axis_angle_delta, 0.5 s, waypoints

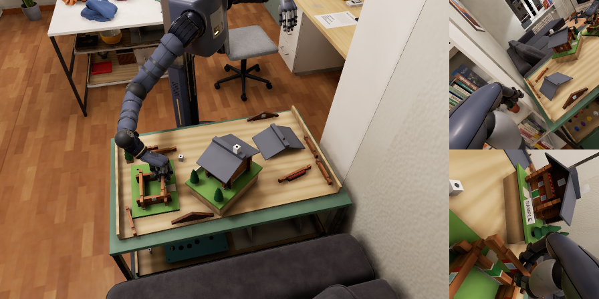R 206 -704 113, 26 -32 -91, 84 54 5, 7, tips 15 35 124, 23 58 125, 6 57 125, -10 43 56, -22 42 51. L 388 189 379, 13 -22 -97, -48 84 -26, 96, tips 15 12 123, 21 -106 124, 4 -106 125, -13 -107 122, -28 -104 102. Base. Camera 762 -1304 1144, -28 61 -74, 91 42 -1

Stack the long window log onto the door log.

right position: -1.0 0.8 -1.1; rotation: 0.35 0.20 0.91 1.4; gripper: 0.0; thumb: 0.2 1.5 -0.5; index: -0.1 -0.9 -0.3; middle: -0.1 -0.8 -0.4; ring: 0.0 0.0 0.0; little: 0.0 0.0 0.0
left position: 0.0 0.0 0.0
base: 0.0 0.0 0.0
